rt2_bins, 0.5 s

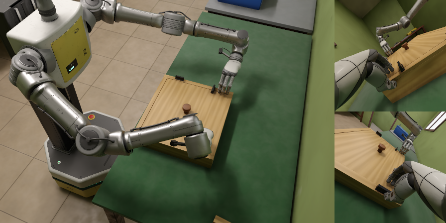R 762 -154 94, 0 7 -100, 0 100 7, 31, tips 15 26 135, 25 73 135, 6 74 135, -11 75 131. L 769 206 82, 0 -52 -85, 1 85 -52, 30, tips 15 -27 135, 25 -73 136, 7 -74 135, -11 -74 132. Base. Camera 857 -771 1064, -22 59 -77, 93 37 1

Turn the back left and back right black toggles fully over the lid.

0 128 130 128 128 128 128 213 128 130 128 128 128 128 128 128 128 128 128 128 128 126 128 128 128 128 182 128 128 128 128 128 128 128 128 128 128 128 128 128 128 128
